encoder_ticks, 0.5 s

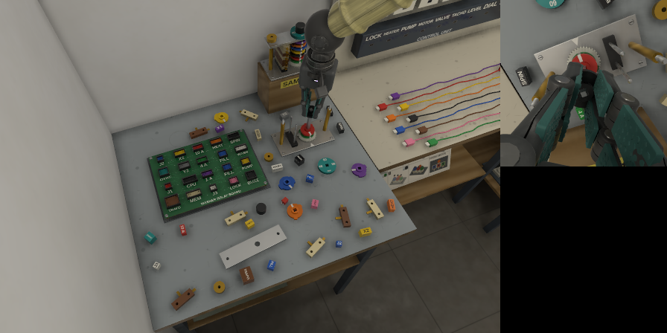R joints 136 24 10 102 -38 -42 84, 746 -325 952, -1 0 -100, 89 46 -1, 15. Torso joints 657. Base. Camera 396 246 1679, 39 -38 -84, -71 -70 -2
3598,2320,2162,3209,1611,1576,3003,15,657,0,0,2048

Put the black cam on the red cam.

3535,2310,2155,3202,1595,1636,3016,9,656,0,0,2048
